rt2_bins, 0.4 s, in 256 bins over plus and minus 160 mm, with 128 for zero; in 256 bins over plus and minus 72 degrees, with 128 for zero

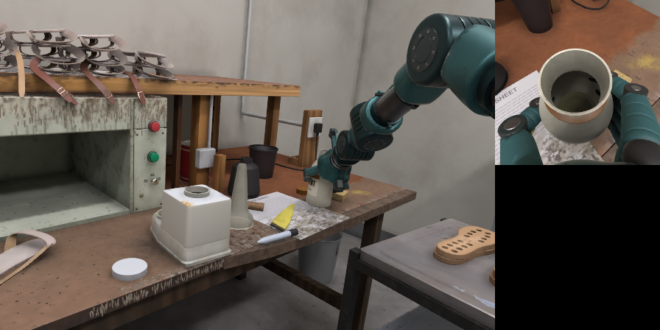R 929 141 81, 80 12 -58, 15 -99 1, 61, tips 0 -43 144, 35 21 146, 12 33 146, -12 39 146, -35 39 147. Camera -178 375 383, 97 -1 -24, 1 -100 8

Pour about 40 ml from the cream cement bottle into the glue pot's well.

0 127 136 182 126 126 131 162 128 128 128 128 129 129 128 128 128 128 128 128 128 128 128
